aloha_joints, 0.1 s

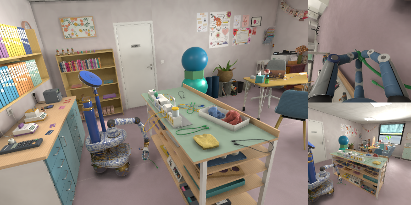R joints -10 93 -15 79 -41 49 -21, 403 -206 194, -34 -75 -57, 23 53 -82, 12, tips 0 -12 144, 14 5 145, -13 5 146. Torso joints 132. Base. Camera 179 -1975 1660, 21 91 -36, 96 -26 -8
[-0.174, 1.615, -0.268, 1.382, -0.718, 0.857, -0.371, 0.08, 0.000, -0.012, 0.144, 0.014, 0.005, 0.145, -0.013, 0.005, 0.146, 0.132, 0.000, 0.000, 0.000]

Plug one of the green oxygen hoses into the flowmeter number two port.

[-0.172, 1.629, -0.265, 1.366, -0.717, 0.861, -0.370, 0.00, 0.000, -0.012, 0.144, 0.006, 0.004, 0.142, -0.006, 0.004, 0.143, 0.159, 0.000, 0.000, 0.000]
